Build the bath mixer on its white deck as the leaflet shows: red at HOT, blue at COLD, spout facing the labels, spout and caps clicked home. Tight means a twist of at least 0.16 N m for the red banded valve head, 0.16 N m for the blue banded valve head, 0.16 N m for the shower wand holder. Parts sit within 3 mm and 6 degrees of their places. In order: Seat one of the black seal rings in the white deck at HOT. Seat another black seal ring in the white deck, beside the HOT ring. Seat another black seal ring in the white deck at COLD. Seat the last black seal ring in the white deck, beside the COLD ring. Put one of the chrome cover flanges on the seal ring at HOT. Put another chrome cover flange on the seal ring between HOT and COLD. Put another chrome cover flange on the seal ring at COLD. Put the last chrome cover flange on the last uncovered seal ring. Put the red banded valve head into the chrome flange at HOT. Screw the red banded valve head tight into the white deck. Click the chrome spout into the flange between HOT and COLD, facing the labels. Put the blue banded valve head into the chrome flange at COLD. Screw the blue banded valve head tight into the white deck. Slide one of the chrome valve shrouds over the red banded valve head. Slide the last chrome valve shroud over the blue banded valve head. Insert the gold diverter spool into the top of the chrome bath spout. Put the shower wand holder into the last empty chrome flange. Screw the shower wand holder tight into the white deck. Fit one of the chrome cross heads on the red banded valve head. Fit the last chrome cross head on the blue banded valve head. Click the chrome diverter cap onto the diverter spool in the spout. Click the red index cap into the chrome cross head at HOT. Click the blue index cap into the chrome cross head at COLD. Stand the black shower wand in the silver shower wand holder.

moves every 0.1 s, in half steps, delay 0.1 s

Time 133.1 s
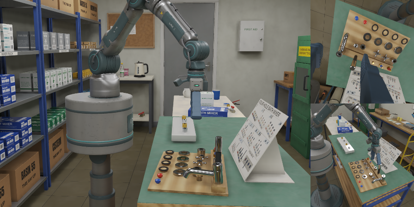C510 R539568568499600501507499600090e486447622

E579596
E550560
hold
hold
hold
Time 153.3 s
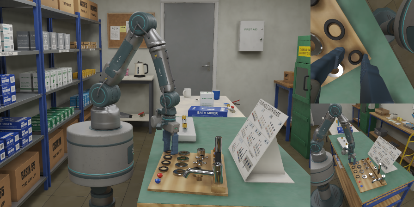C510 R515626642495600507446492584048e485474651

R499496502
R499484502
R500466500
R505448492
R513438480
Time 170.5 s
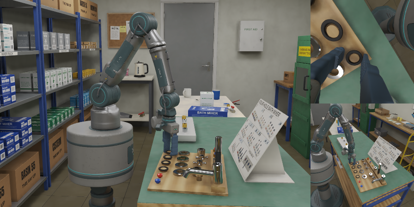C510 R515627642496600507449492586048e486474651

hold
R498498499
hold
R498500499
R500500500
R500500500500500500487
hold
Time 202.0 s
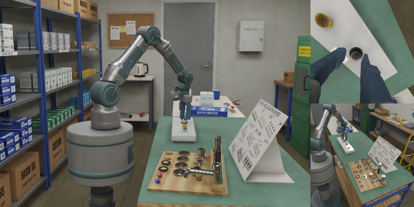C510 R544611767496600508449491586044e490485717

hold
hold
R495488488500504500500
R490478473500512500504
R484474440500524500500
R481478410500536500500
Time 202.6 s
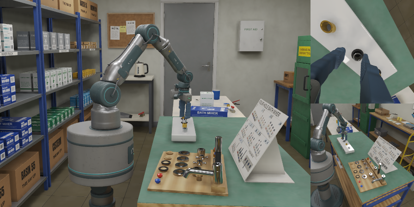C510 R542608761496600508457491590048e488481713

R478486392500542500500
R477492388500544500500
R475496388500544500500
R477496387498544500500
R476496388498544500500
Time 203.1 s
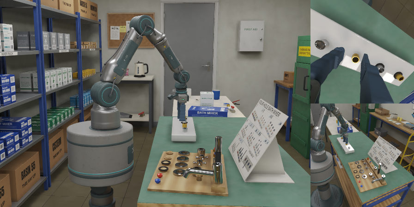C510 R536607732500600510495490599048e481471697

R477498387498544500500
R476498387498544500500
R477498386498544500500
R476498387498544500500
R476498386498544501500
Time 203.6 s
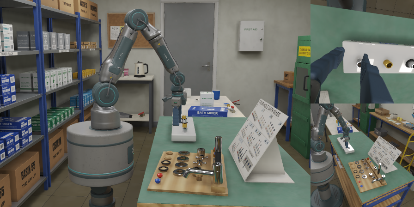C510 R531607703503600509535490593048e475466683

R477498387498544501500
R476498388498544501500
R477498387496544500500
R477498385496544501500
R477498385497544500500
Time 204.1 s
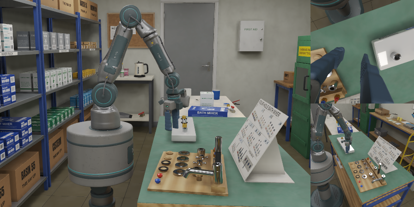C510 R525607674506600507569491572048e469463672

R476498385497544500500
R477498385497544500500
R478498387496544502500
R477498388496544502500
R477498386497542501500
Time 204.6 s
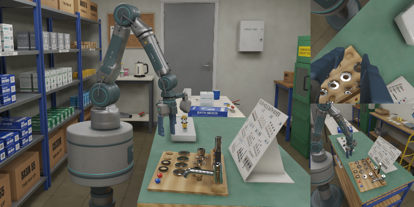C510 R519607645508600504591491540048e466463661

R476500385497542501500
R476502386497540501500
R476506386496534501500
R476510388496528501500
R477514392498520502500
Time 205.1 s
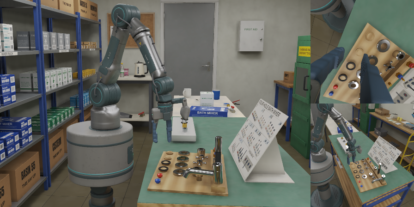C510 R513608616509600502599491508048e466466649

R479518402498514502500
R483516425
R489510452496502500500
R494504478
R498500492
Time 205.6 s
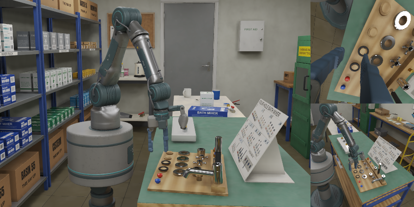C510 R510612599508600501600492501048e468470638

hold
hold
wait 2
R500498504
R500498506
hold
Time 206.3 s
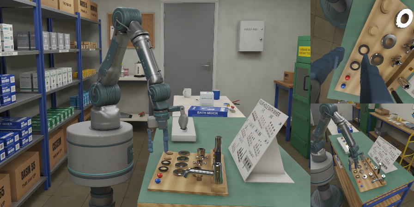C510 R510612599508600500600492501048e468470638

hold
hold
R502496506500474500500
R504496510500448500500
R505496510500444500500
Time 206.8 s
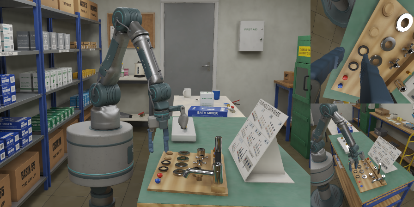C510 R511612600508600501598492519048e468470638

R504498509500456500500
R502498507500476500500
R499498504500492500500
R497496501
R497496501500500500500
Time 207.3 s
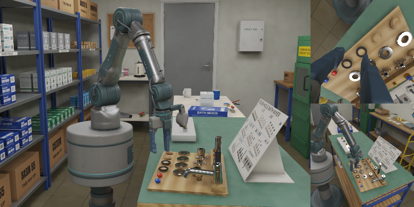C510 R511612601507600503592492539048e469470638

R501500503
R516520509
R529540514
R529552514
R521552511
R509542508
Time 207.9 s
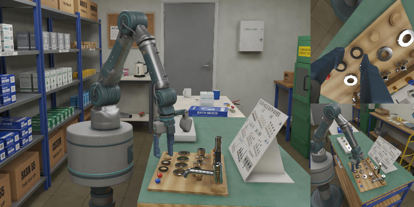C510 R517620603507600503592492539048e478476634

R500530504
R493514501
R492504499
R494500499
hold
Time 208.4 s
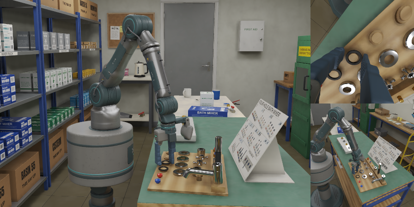C510 R517626603507600503592492539048e480478631

R497500501
hold
hold
hold
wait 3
R497500501500500500487
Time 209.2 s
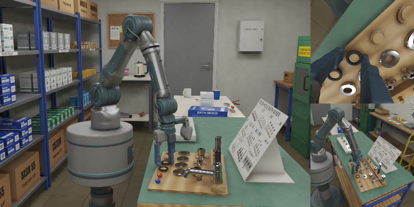C510 R517627603507600503592492539048e480479631

hold
hold
hold
hold
R498496504
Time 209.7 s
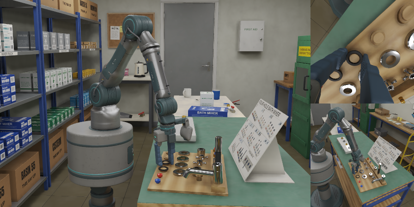C510 R516627603507600503592492539040e480479631

R498494504500500500493
R499492502500500500504
hold
R501488503
R501488503
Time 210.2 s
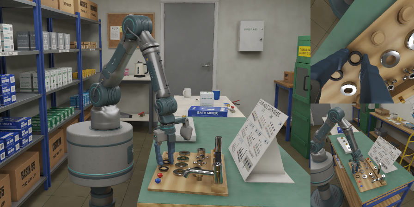C510 R516626603507600503592492539035e480478631

R499490502
R498490499
R497492501
hold
hold
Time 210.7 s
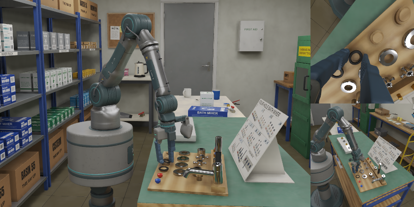C510 R517625603507600503592492539035e479477632

R499500502
R499502502500500500513
hold
hold
hold
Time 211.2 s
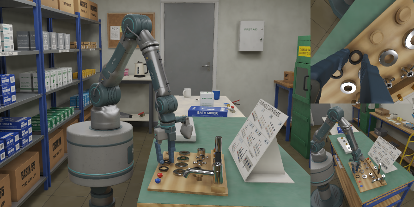C510 R517625603507600503592492539048e479478632

hold
R499498502
R499496502
R499484502
R497468501
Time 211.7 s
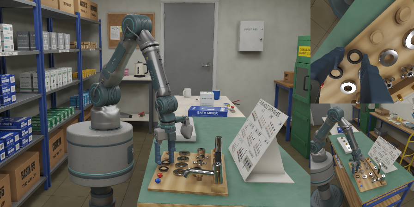C510 R517624603507600503592492539048e479477632

R486450496
R475440492
R472446490
R476462494
R486482496
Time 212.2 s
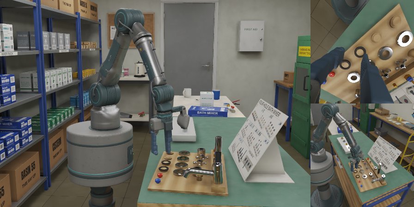C510 R512612601507600503592492539048e470470638

R496492500
hold
hold
R514520508
R528542516
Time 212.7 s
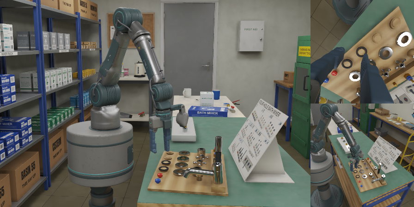C510 R512613601507600503592492539048e470471638

R532556516
R523552512
R509542508
R500528504
R493514501
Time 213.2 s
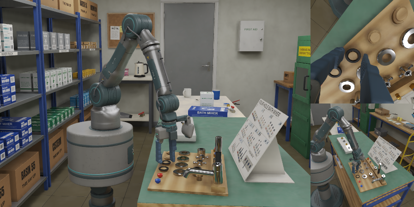C510 R518626604507600504592492539048e480478632

R492504499
R494500499
R497500501
hold
hold
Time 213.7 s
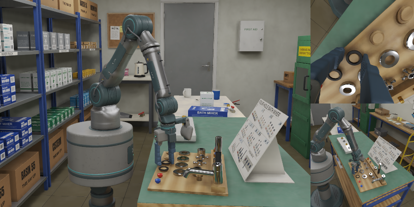C510 R517627603507600503592492539048e480479631

R497498501
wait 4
R497498503
hold
hold
R499500502
R499500502498500499487
hold
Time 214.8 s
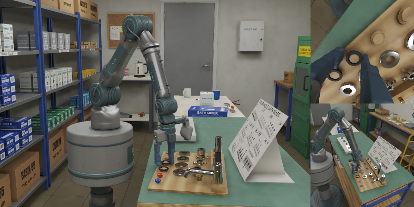C510 R517627603507600503592492539048e480479631

hold
hold
hold
hold
R499496502500500500493
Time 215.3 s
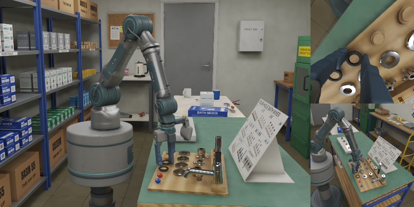C510 R517627603507600503592492539040e480479631

R499496502500500500504
R497494501500500500504
R499492502500500500507
R499490502
R499488502
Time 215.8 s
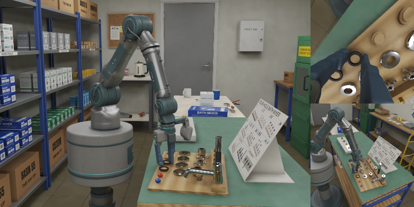C510 R517626603507600503592492539035e480478631

R499488502
R499490502
hold
hold
R499490502
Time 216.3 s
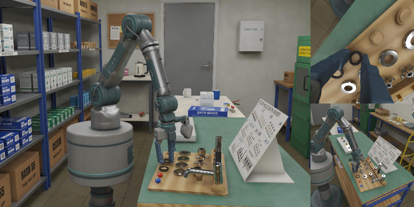C510 R517625603507600503592492539034e479477632

R499484502
R497482501
R497486503
hold
hold
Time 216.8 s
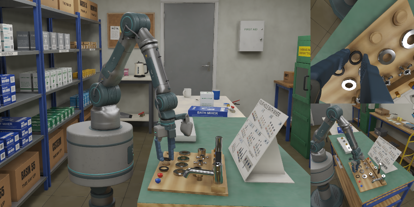C510 R517622603507600503592492539034e477476634

hold
R499504502
R499510502
R499512502
R499510502500500500514
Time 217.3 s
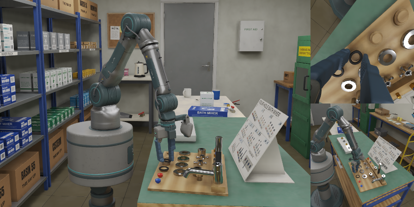C510 R517624603507600503592492539034e479477633

R499506502
hold
hold
hold
hold
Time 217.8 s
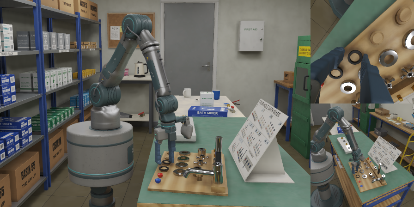C510 R517625603507600503592492539048e479478632

R497494503
R499482502
R499468502
R486452496
R473442491
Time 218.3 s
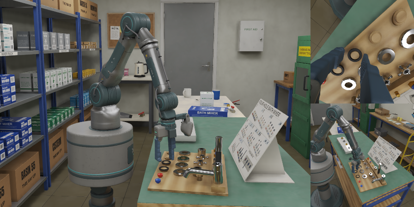C510 R516619603507600503592492539048e476474635

R472446490
R477462492
R488482497
R494492499500500500500
R497498501
